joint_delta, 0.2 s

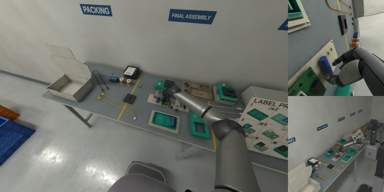R joints 78 21 85 69 -83 -35 -58, 608 55 30, 42 -1 -91, 1 100 0, 15, tips 12 20 104, 13 59 105, 6 36 62, -8 34 55. Torso joints 752. Base. Camera 125 22 620, 61 19 -77, 30 -95 0

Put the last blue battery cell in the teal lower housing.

R491496496491501509491500t500500500i500500500m500500500r500500500 B500500500
